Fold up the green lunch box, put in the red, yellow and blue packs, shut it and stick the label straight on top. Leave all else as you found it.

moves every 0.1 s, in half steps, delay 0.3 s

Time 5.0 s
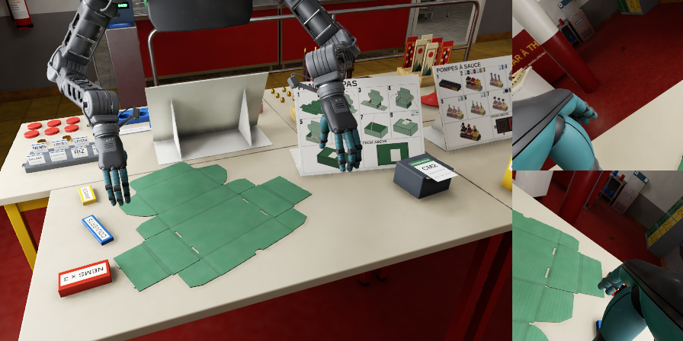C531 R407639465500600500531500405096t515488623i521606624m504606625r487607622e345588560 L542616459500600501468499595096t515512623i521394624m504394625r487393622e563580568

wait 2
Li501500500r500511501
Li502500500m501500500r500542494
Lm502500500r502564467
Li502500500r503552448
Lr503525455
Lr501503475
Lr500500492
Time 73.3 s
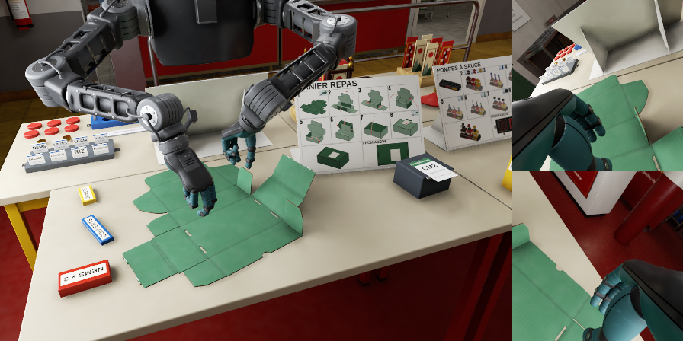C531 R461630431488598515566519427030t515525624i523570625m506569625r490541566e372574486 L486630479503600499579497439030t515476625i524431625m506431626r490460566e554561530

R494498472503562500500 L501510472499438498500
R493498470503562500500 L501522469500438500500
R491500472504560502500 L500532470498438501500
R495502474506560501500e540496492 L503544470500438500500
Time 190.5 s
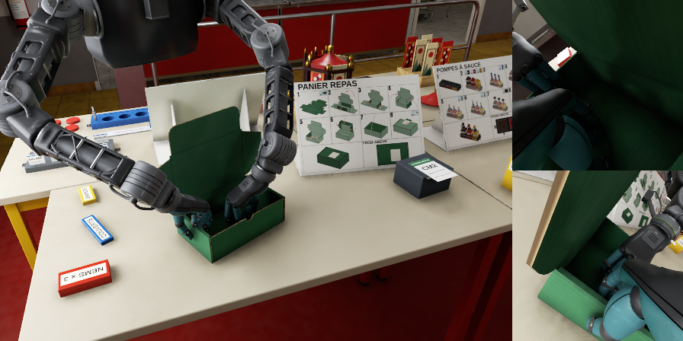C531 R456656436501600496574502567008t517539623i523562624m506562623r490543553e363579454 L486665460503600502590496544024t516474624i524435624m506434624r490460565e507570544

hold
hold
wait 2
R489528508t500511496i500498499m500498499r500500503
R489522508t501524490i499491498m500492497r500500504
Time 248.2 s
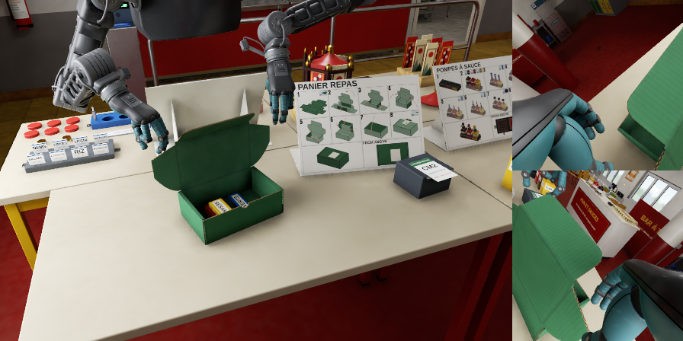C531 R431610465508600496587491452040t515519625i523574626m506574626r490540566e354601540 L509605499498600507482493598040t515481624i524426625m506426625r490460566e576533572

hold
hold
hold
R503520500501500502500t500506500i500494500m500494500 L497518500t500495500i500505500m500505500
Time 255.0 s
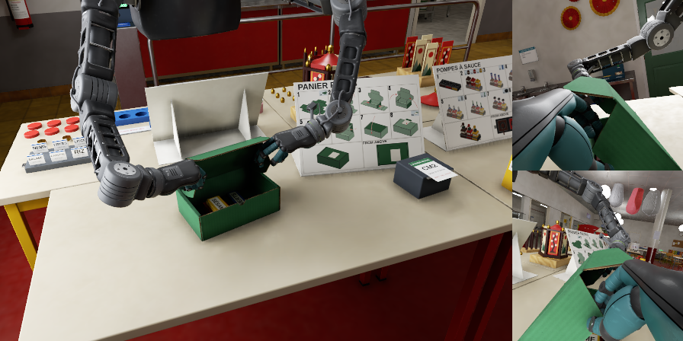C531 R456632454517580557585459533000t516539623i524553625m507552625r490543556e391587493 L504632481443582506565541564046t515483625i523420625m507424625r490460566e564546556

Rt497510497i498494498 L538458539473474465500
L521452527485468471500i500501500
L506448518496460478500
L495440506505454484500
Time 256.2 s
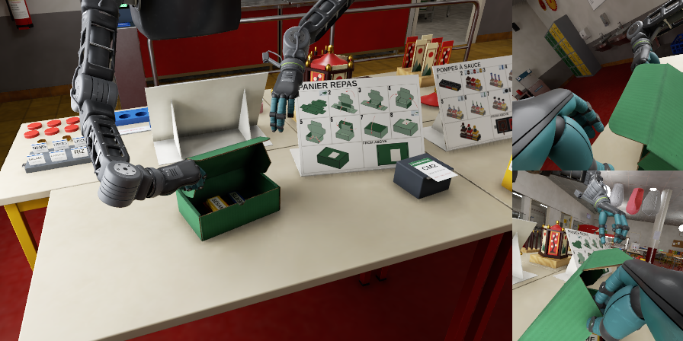C531 R456632454517580558585459533000t516539624i524553625m507552625r490543556e391587493 L510605484495598482516519597044t515483625i524424625m507424625r490460566e576518572

L402498464516444501500e394510384
L398502462514446502500e388520396
L401504462514446502500e380528408
L428512472511460502500
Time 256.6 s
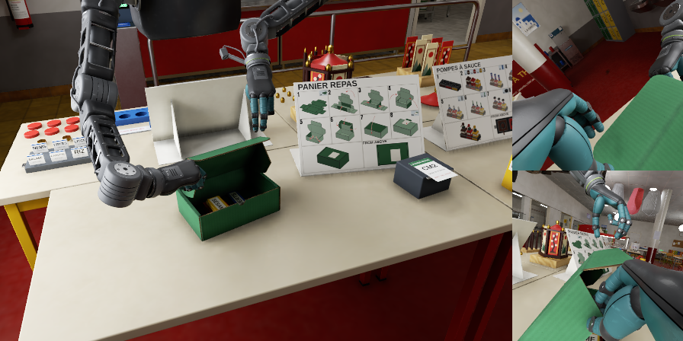C531 R456632454517580558585459533000t516539624i524553625m508552624r490543556e391587493 L494602478500600492477508597044t515483625i524424625m507424625r490460566e562516552

L469524483507480502500
L503536490504496502500
L511538492504500502500
L504528492
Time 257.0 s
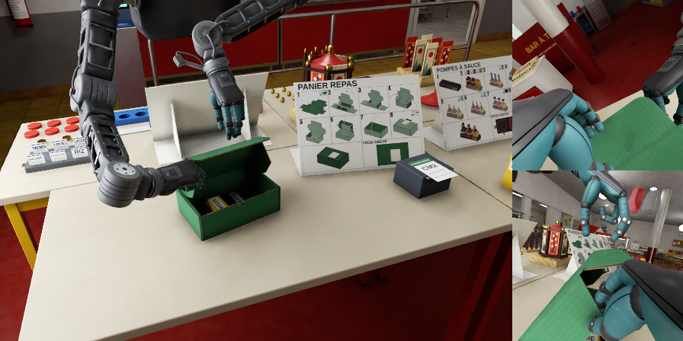C531 R455632454517580557585459533000t516539624i524553625m508552624r490543556e391587493 L477604472499600501448499585044t515483625i524424625m507424625r490460566e540521534

L502512496
hold
hold
hold
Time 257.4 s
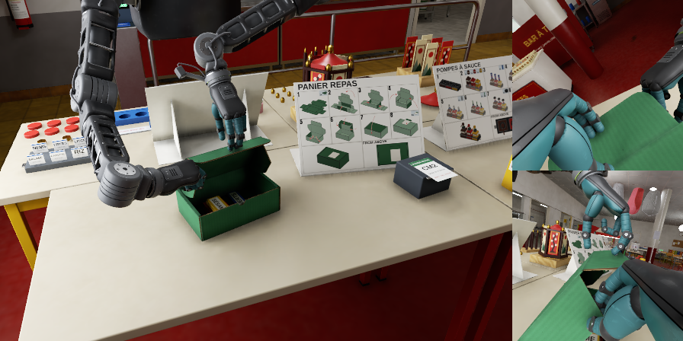C531 R456632454517580557585459533000t516539624i524553625m508553624r490543556e391587493 L478610470498600503447496585044t515483625i524424625m507424625r490460566e539526533

Rt498506498i499497499m498493496
Rt500501500i500499500m499498499
Rt500498500i500502500m500502500
Rt500496500i500503500m501503500
R500502503t499493500i501509500m501508500r500500501
Rt499488500i501513500m500512500r500499505
Rt499487500i500512499r500497506
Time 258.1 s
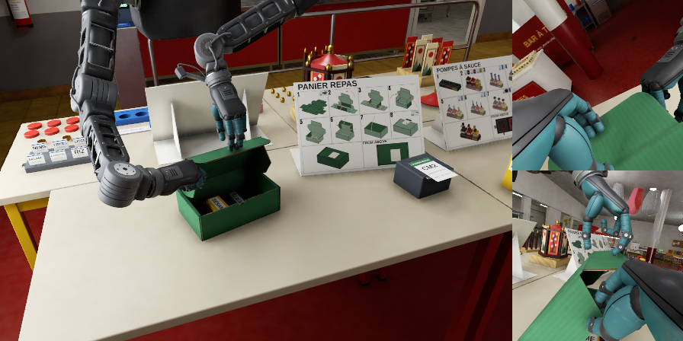C531 R456632454517580557585459533002t517537624i524554625m507554625r490543556e391587493 L478610470498600503447496585044t515483625i524424625m507424625r490460566e539526533

Rt499492500i499509499m499506500r500497507
Rt499500501i499506500m499502501r500499505
Rr500500504 Li500498501
hold
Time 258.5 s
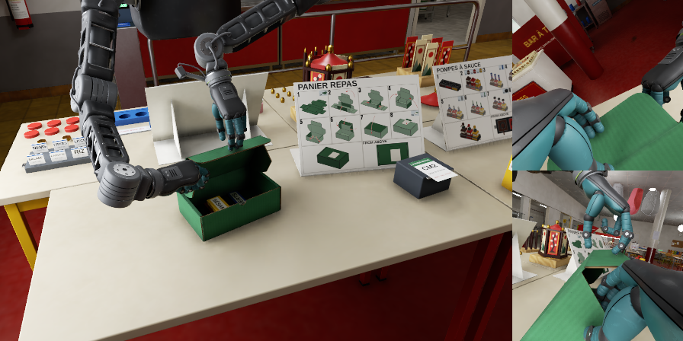C531 R455632454517580557585458532026t515525624i524566625m507566624r490541561e391587493 L478610470498600503447497585043t515483625i523425625m507424625r490460566e539526533

Rt500502500i500501500
Ri500499501 Li501497501
hold
R501496492497502500500i500498501
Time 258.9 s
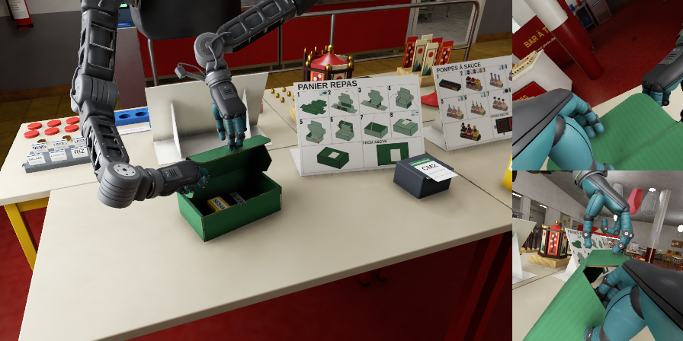C531 R456632454517580558585458532027t515527625i523570625m507567625r490540566e391587493 L478610470498600503447497585043t515483625i523425625m507424625r490460566e539526533

R502492466489508498500 Li501496500
R496484448479512496500i501499500
R478480454471514492500i501499499
R462478473466512491500i500499499
R453482491463512491500
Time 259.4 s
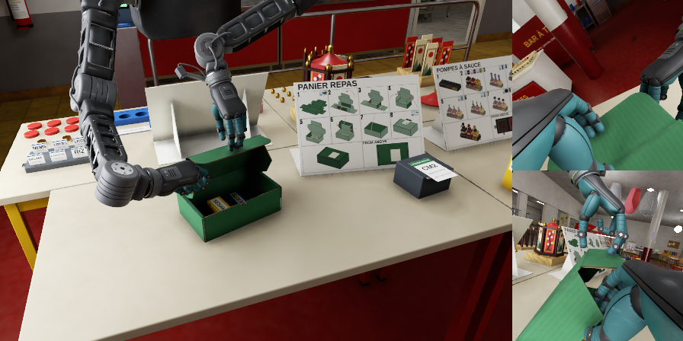C531 R456631450520582553586459531025t515527625i523568626m507567625r490540566e391586492 L478610471498600503447497585044t515483625i524423626m507424625r490460566e539526533

R452482496466510491500 Li500501500
R450486510471506495500
R449492529474500499500
R446500551478496504500 Li500501500
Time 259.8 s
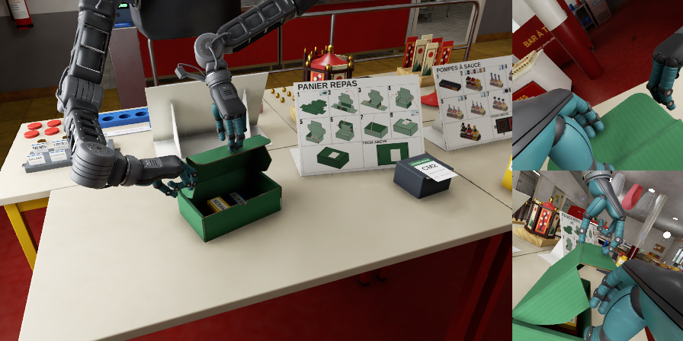C531 R449627444529591530586462533025t515527625i524567625m507567625r490540566e380589496 L478610470498600503447496585045t515483625i524421626m507424625r490460566e539526533

R444506568484492509500
R443510584488490514500 Li500502500
R446514591492488516500 Li500502499
R459518594492488516500
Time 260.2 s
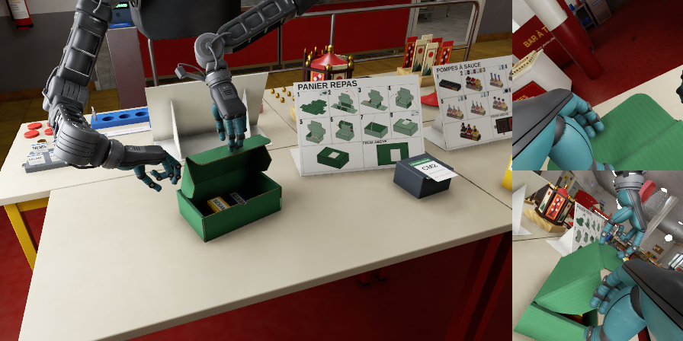C531 R438626450528595513586469540025t515527625i523567625m507567625r490540566e365592506 L478610470498600503447496585045t515483625i524422626m507424625r490460566e539526533

R478522590494488515500
R504524585493490513500
R528526579494494512500
R554530574494496512500
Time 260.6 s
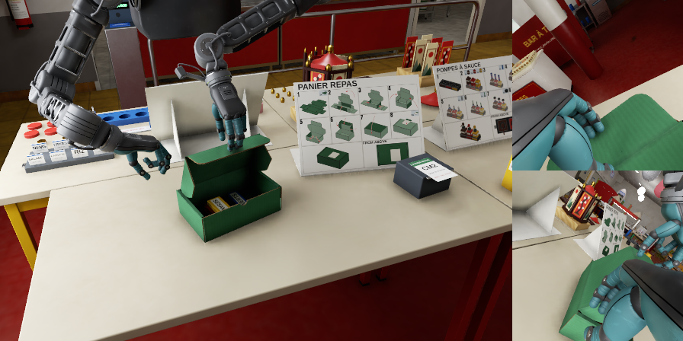C531 R428629468517598508586482548025t515527625i523567625m507567625r490540566e350592519 L478610470498600503447496585044t515483625i524424625m507424625r490460566e539526533

R573532570496498511500 Li499500501
R587534565494500509500
R586536560495500506500e551534511 L504506495504500502500
R576542550495500506500e552532513 L512524483513500507500
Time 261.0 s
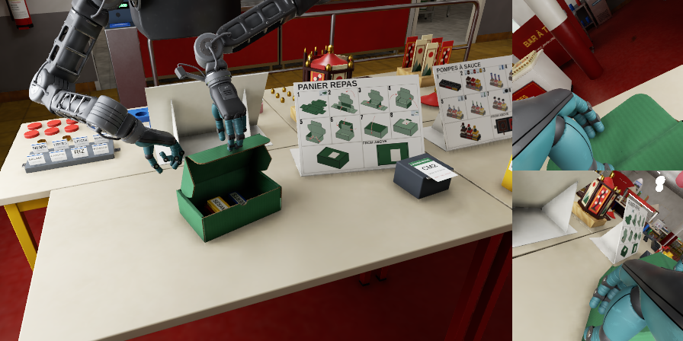C531 R435635484507600504585492553025t515527625i523567625m507567625r490540566e347593526 L478610470498600503447496585044t515483625i524424625m507424625r490460566e539526533

R560552540496500505500 L522540473521500514500i500499500
R541562521498500504500 L524550469528500517500i500498500
R523572510 L519552473532500519500i501498500
R511578502 L511556484534500522500t500501500e488544497
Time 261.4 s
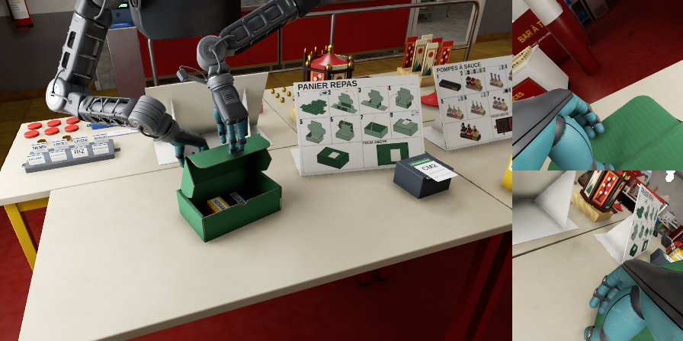C531 R451643495501600501585498553025t515527625i523567625m507567625r490540566e357599528 L479613469495599509447490584043t515483625i523426625m507424625r490460566e539527533

R503572500 L504556495534500522500t500503500
R499546498 L500550500534500522500
L498544504533500520500t500502500
Rr500500501 L496534508532500519500m500500501
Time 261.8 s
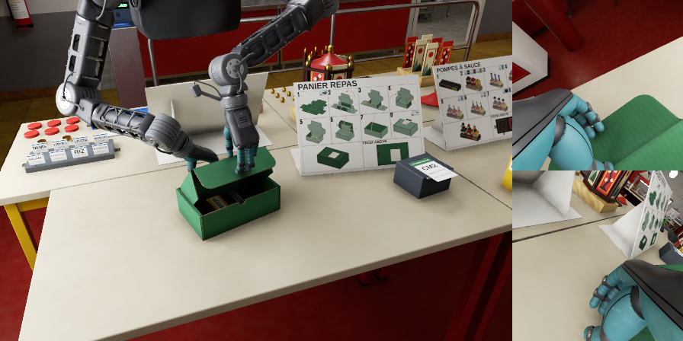C531 R456657497501600501585499553025t515527625i523567625m507567625r490540565e363602529 L483622464481594530450465579042t515481624i524422625m507424625r490460566e538535533

R500500497 L493528513530500520500
L491524512529500518500t500499500
Rr500501501 L494526509525500516500
L497528502518502511500m499499501e459542499
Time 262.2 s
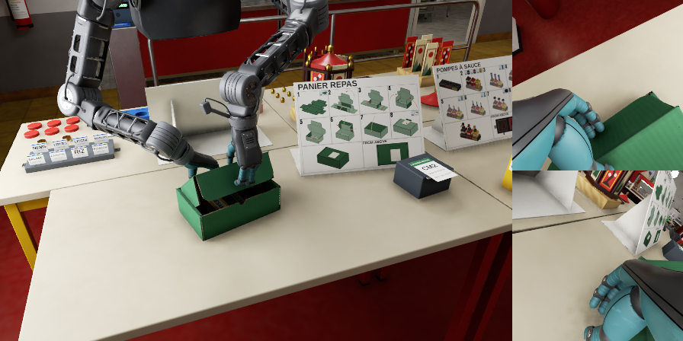C531 R455661497501600500585499553025t515527625i523567625m507567625r490540566e363603530 L482629465469581550457441568045t515484624i524423625m507424624r490460566e533545532

L502534496t500498500e460544500
L505540494t500497500e463536501
L507538492e467526500
Rr501500500 L504524495499500498500t501496500
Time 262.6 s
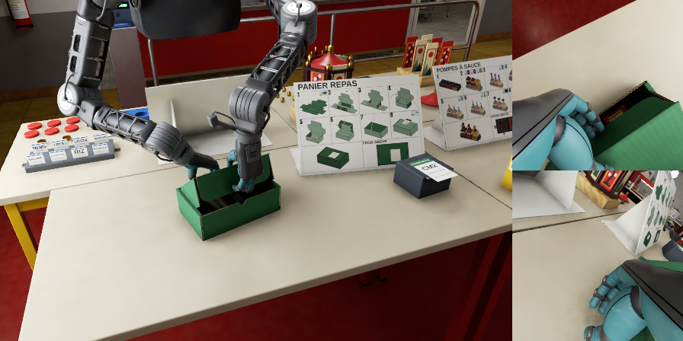C531 R455661497501600500585499553025t515527625i523567625m507567625r490540566e363603530 L481634466462569561463428559046t515485624i524423625m506424625r490460566e526552531

Li499502500m500502500
Lt501492499i499504499m500505498r500500499
Lt501491499i499505499m500506498r500500497
hold
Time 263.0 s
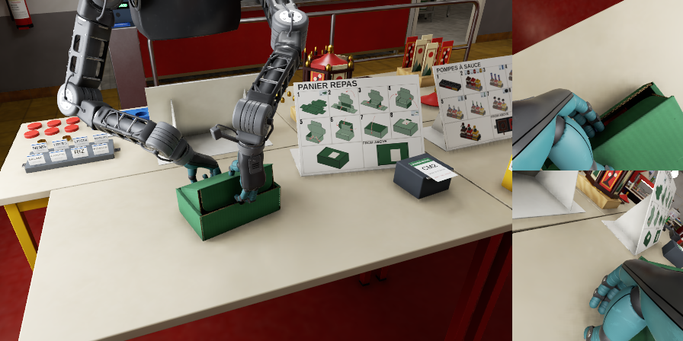C531 R455661497501600500585499553025t515527625i523567625m507567625r490540567e363603530 L482639465462569561463428559048t515485625i524422626m506421626r490460566e520558531

L505502496495500496500t500492499i500503500r500500497
L512500486490498493500i500502500r500499498e512506506
Rr499500500 L515504483480498487500m500502500r500499498e526506508
L513510487474498482500r500499498e538506514
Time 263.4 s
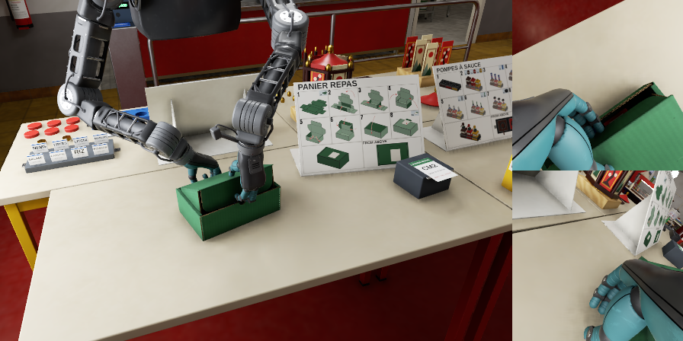C531 R455661497501600500585499553025t515527625i523567625m507567625r491540566e363603530 L482639465462569561463428559045t515484624i523425625m506424625r490460563e520558532

L505514494470500480500t500492499i500502500m500503500r500499498e542510518
L503516498467500480500r500499498e539512518
L502516499466500478500t500501500i500498500m500498500r500500501
L500518500466500478500r500502506
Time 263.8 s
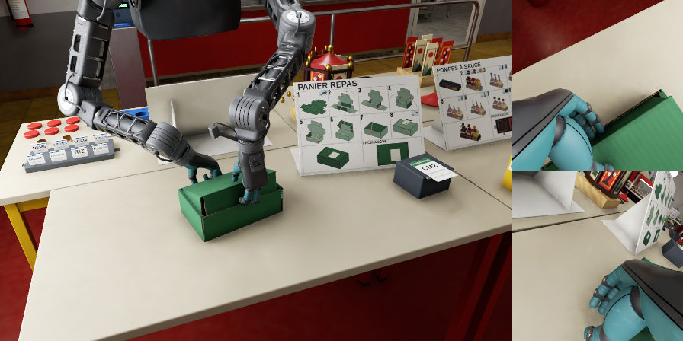C531 R455661497500600500585499553025t515527625i523567625m507567625r490540566e363603530 L485641462469581550456441568042t515483624i523426625m506425625r490459561e525558533

L498518501467500480500t500503501
L496518505468500481500
R500474503 L495518506478500487500r500500502
R499440506 L496516505490500493500
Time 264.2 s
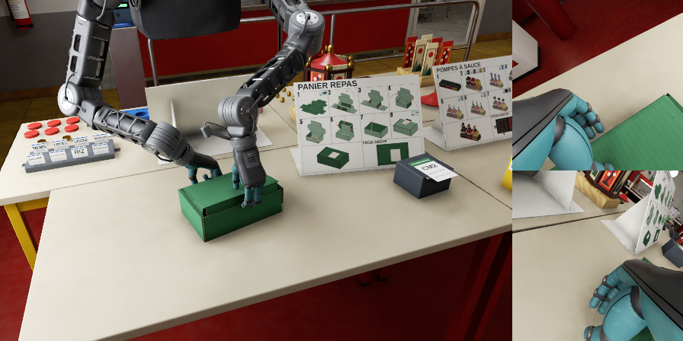C531 R456661497500600500585499553025t515527625i523567625m507567625r490540566e364602530 L486645460481594530450465579043t515482624i523425625m506425625r490460563e531560536

R499414506 L497488502
R498410507e490494490 L498448501
R500408507e494496489 L500416497e528456494
R501410504e499496486 L503410498t500499500e528452494
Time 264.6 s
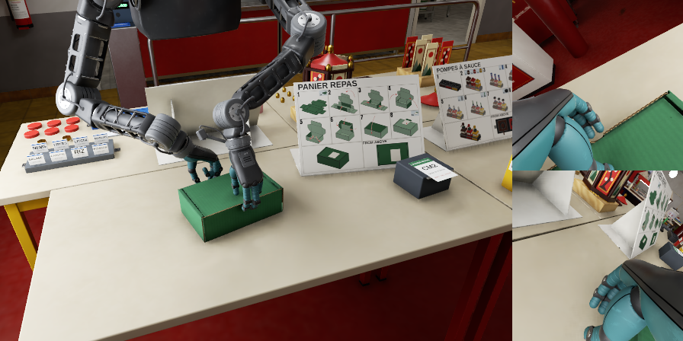C531 R456653497500600500585499553025t515527625i523567625m507567625r490540566e362602529 L485648461489598518448479583044t515483625i523424625m506424625r490460566e533561538

R500434503 L500434497
L498470501
R498496504
hold
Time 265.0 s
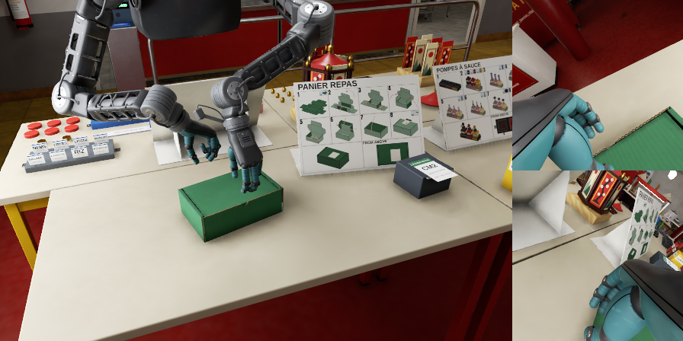C531 R456635498501600500585500553025t515527625i523567625m507567625r490540566e361601527 L485632461489598518448479583044t515483625i523424625m506424625r490460566e538554537

hold
hold
L500500500
R502500499
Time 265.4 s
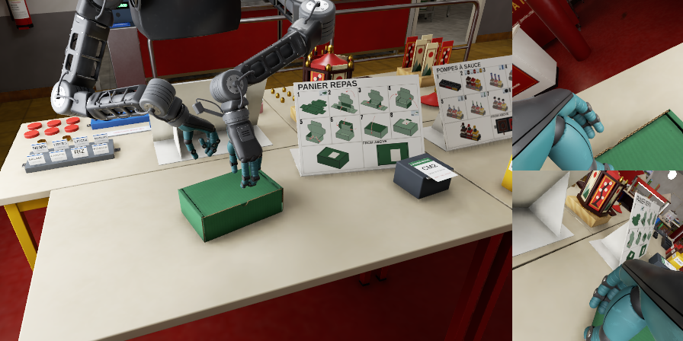C531 R455633499500600500585500553025t515527625i523567625m507567625r490540566e361600526 L485630461489598518448479583043t515483625i523424625m506424625r490460566e539552537

R503498498498500501500
R505496494e499492483
R510494490496502501500e494486469
R512492486494504502500e492480460
R513490485492504503500e494478452
R513490480494506505500e492470446
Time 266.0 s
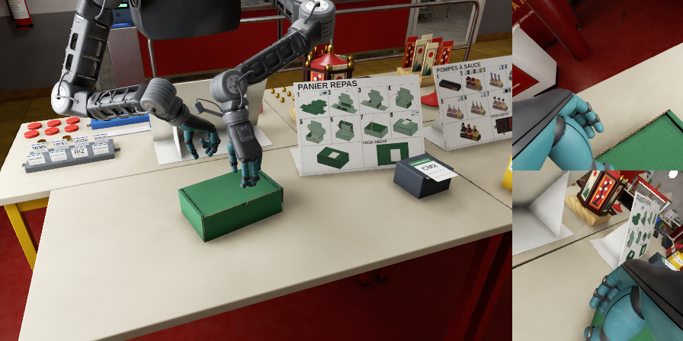C531 R456633498500600500585500553025t515527625i523567625m507567625r490540566e361600525 L485630461489598518448479583043t515483625i523424625m506424625r490460566e539552537

R511490474494508505500e488462438
R507490470494512505500e486452435
R501492464492514506500e482446433
R494494459493518508500e480436435
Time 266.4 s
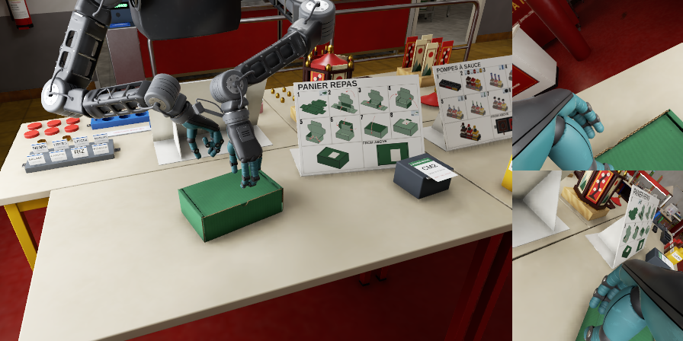C531 R458631495497600495586505550025t515527625i523567625m507567625r490540566e359595515 L485630461489598518448479583043t515483625i523424625m506424625r490460566e539552537

R486496453493520508500e477428437
R476494445493524508500e472422443
R467496440493528508500e467418450
R457494434494534505500e464414459
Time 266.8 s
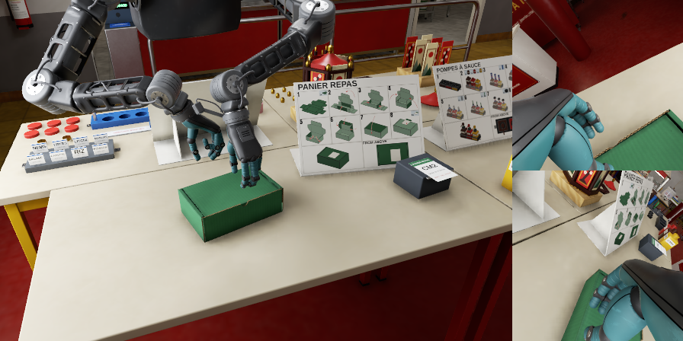C531 R459630488492599490590512541025t515527625i523567625m507567625r490540566e356585502 L485630461489598518448479583043t515483625i523424625m506424625r490460566e539552537

R448492429495538504500e460408468
R440488425497540502500e457412480
R433484423496542501500e457414490
R429482423498544497500e456418501
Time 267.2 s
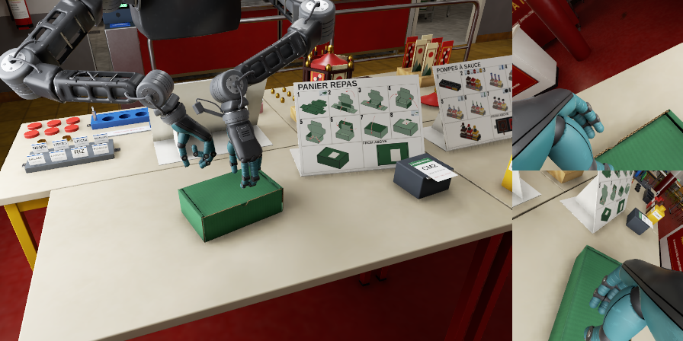C531 R452628475484598488596518522025t515527625i523567625m507567625r490540566e350568492 L485630461489598518448479583043t515483625i523424625m506424625r490460566e539552537

R426480426498546494500e454428512
R425478431500546493500e455436520
R427476440500546490500e457442526
R430474445500544487500e462454529
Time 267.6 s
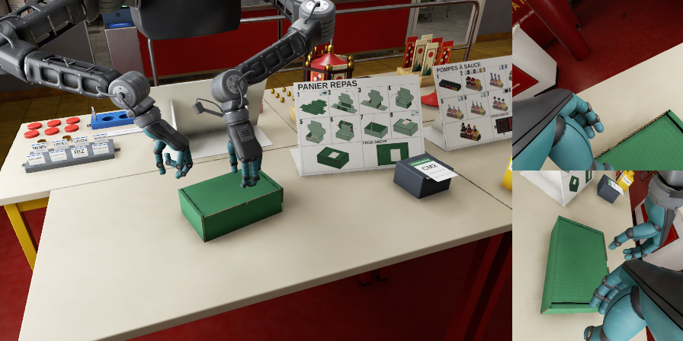C531 R439625460481598491598518493025t515527625i523567625m507567625r490540566e341551489 L485630461489598518448479583043t515483625i523424625m506424625r490460566e539552537

R435476451500540487500e461460532
R441480459502536486500e465472534
R449480466502532486500e469476531
R455484474502528486500e475480527
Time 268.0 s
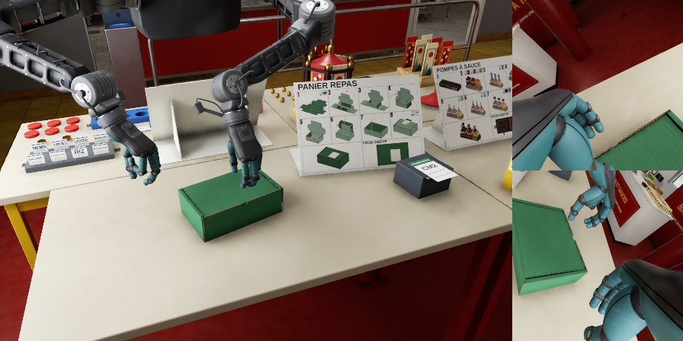C531 R424620447486599496592512462025t515527625i523567625m507567625r490540566e333539494 L485630461489598518448479583043t515483625i523424625m506424625r490460566e539552537

R466486478500524487500
R473490485501518492500
R483494491501512494500
R491496494
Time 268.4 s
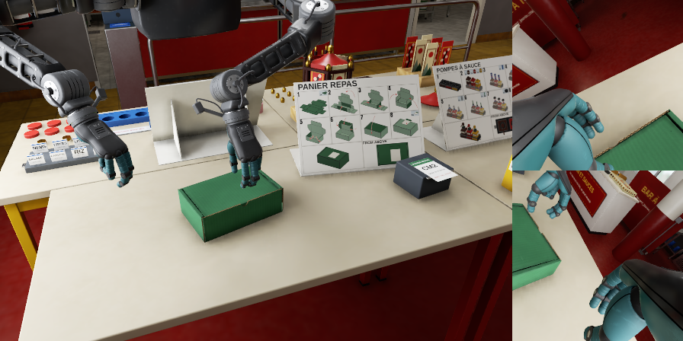C531 R414617440495600499581504442025t515527625i523567625m507567625r490540566e327534500 L485630461489598518448479583043t515483625i523424625m506424625r490460566e539552537

R496498498499504498500
hold
R500500500500500500500
hold
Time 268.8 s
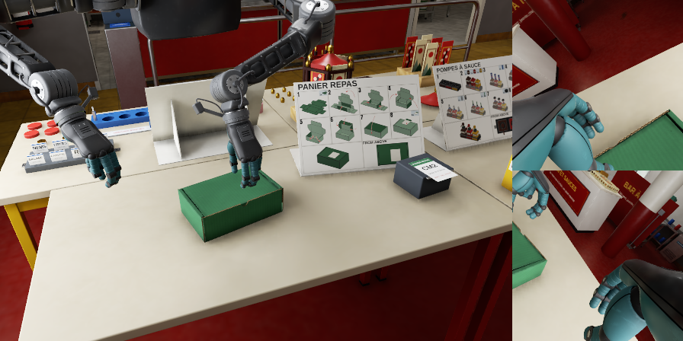C531 R410615438500600500575500434025t515527625i523567625m507567625r490540566e324533503 L485630461489598518448479583043t515483625i523424625m506424625r490460566e539552537

hold
B500501497
B501504488
B502509476
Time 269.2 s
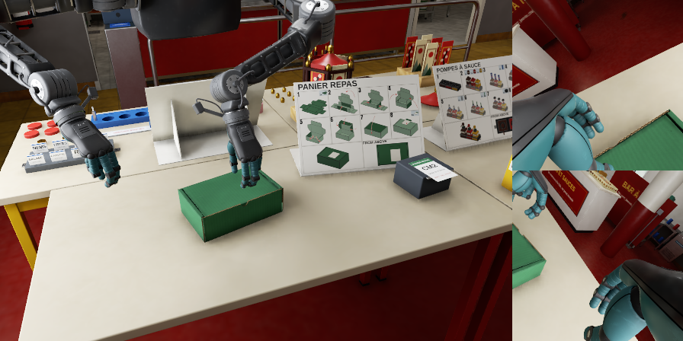C531 R410615438500600500575500434025t515527625i523567625m507567625r490540566e324533503 L485630461489598518448479583043t515483625i523424625m506424625r490460566e539552537

B502515464
B502520453
B502524443
B501527434
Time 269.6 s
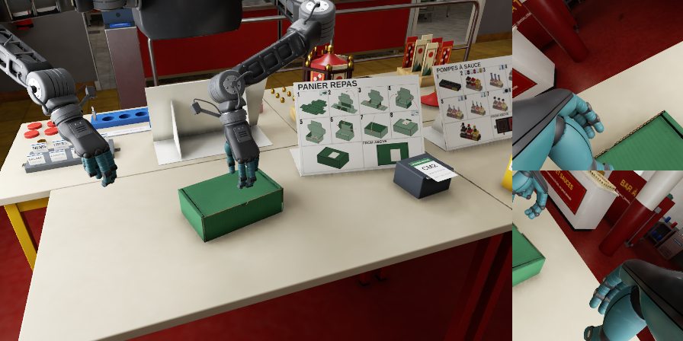C531 R407615439500600500573500431025t515527625i523567625m507567625r490540566e323533507 L483630460490598518450479584043t515483625i523424625m506424625r490460566e539552534

B500530428
B499533422
B497536418
B494537415
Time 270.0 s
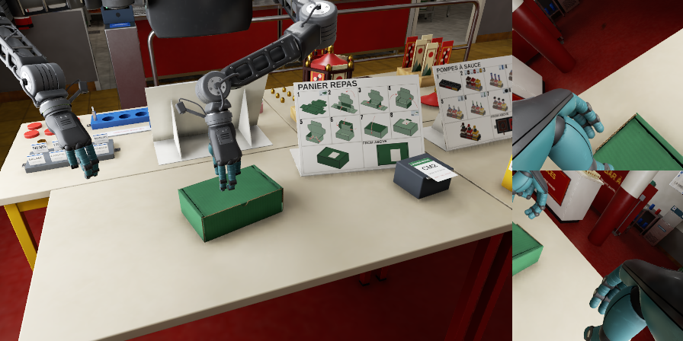C531 R394615450500600500562500421025t515527625i523567625m507567625r490540566e321533530 L472630458493598520464479591043t515483625i523424625m506424625r490460566e538552523

B492536415
B490534417
B489532420
B488530425
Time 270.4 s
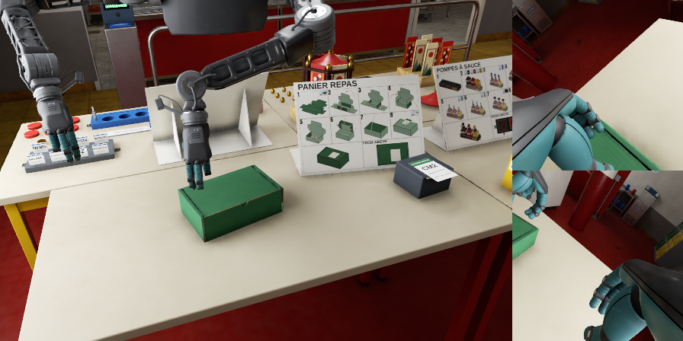C531 R377615471500600500542500409025t515527625i523567625m507567625r490540566e324533565 L455630462497598521485479597043t515483625i523424625m506424625r490460566e534552510

B487526431
B487522439
B489518448
B491514459
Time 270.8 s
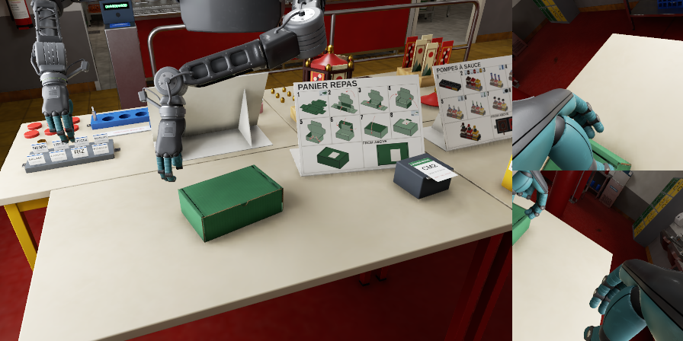C531 R364615499500600500521500402025t515527625i523567625m507567625r490540566e335533603 L438630472502598521507479597043t515483625i523424625m506424625r490460566e526552501

B493510470
B496506482
hold
hold
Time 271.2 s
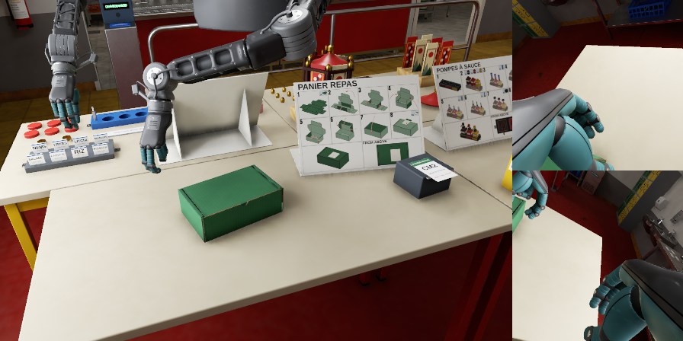C531 R359615520500600500505500400025t515527625i523567625m507567625r490540566e345533628 L428630483505598520522479595043t515483625i523424625m506424625r490460566e520552498

hold
hold
hold
R500502500 L500502500
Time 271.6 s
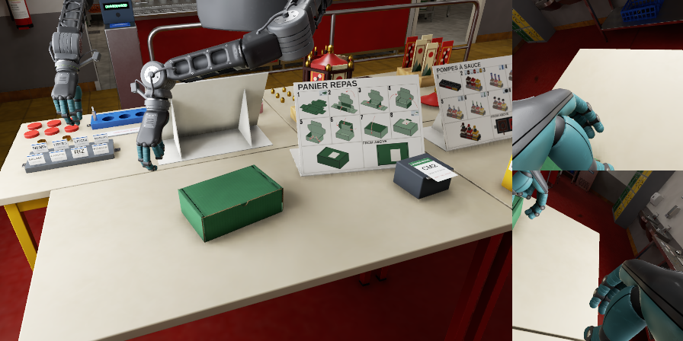C531 R358615525500600500502500400025t515527625i523567625m507567625r490540566e348533632 L426630485506598520525479595043t515483625i523424625m506424625r490460566e518552498

R500514500e500514500 L500514500e500514500
R500530500e500530500 L500530500e500530500
R501546502e500544500 L501546502e500544500
R500548500e500546500 L500548500e500546500
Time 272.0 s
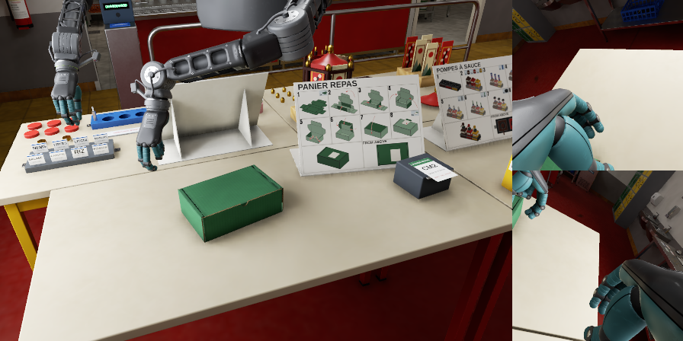C531 R358615525500600500502500400025t515527625i523567625m507567625r490540566e348533632 L426630485506598520525479595043t515483625i523424625m506424625r490460566e518552498

R500544500e500546500 L500544500e500546500
R499528498e501534502 L500530500e502534499
R500514500 L500512500
R500502500
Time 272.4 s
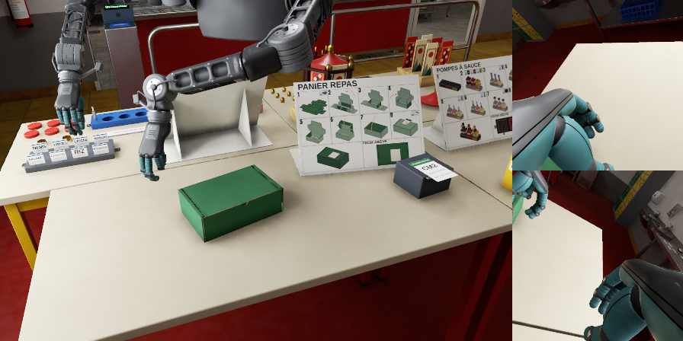C531 R358624525500600500502500400025t515527625i523567625m507567625r490540566e348540632 L426640485506598520525479594043t515483625i523424625m506424625r490460566e518560498

R500500500
hold
hold
hold
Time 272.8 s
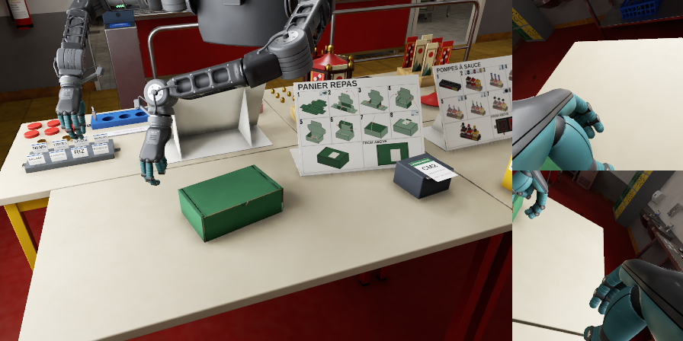C531 R358627525500600500502500400025t515527625i523567625m507567625r490540566e348544632 L426642485506598520525479595043t515483625i523424625m506424625r490460566e518564498

Lt500502500i500497501m500501500
Lt500509501i498489502m499514492
Lt501516501i496482502m499525477
Lt500524499i495477499m500529459
Lt501518498i495481496m501518459
Lt500514497i495489496m501508477
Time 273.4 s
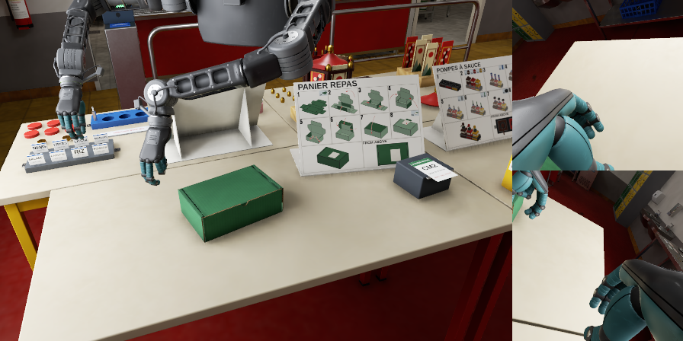C531 R358627525500600500502500400025t515527625i523567625m507567625r490540566e348544632 L426642485506598520525479594046t515485625i523420626m506427623r490460566e518564498

Lm501503492
Lm500500496
hold
Lm500499497
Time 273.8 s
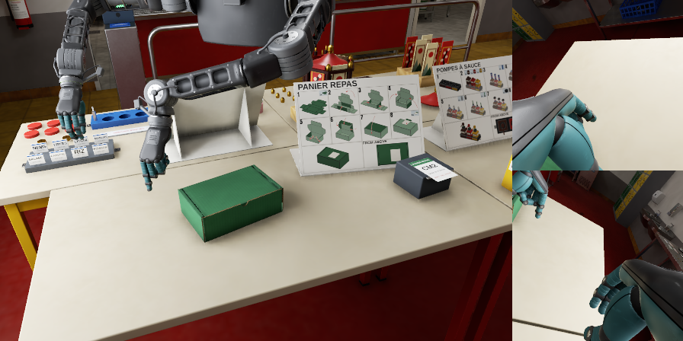C531 R358627525500600500502500400025t515527625i523567625m507567625r490540566e348544632 L426642485506598520525479594066t515508624i517398625m506456578r490460566e518564498

Rt500505500i500496500m500495500 L512490499t500487501i500507500
L543456497503496500500t500483501i500511500
Rt500505500i500496500m500494500 L578428493506492501500t500484501
Rt500505500i500496500m500495500 L601424491508490501500t500487500i500510500e607460469
